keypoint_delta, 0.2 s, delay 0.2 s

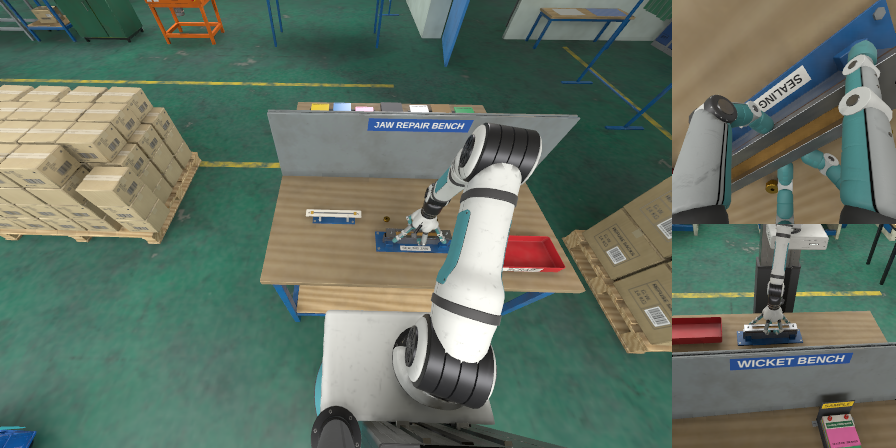R 346 879 541, 0 100 0, 3 0 100, 42, tips 0 -31 135, 100 -35 140, 15 23 132, -15 23 132, -103 -35 138. Base. Camera 944, 0 83 56, 100 0 0

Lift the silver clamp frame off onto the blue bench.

R500486500500500515499501486t500512493i500503500m496489494r505490495l502502502 B500500500
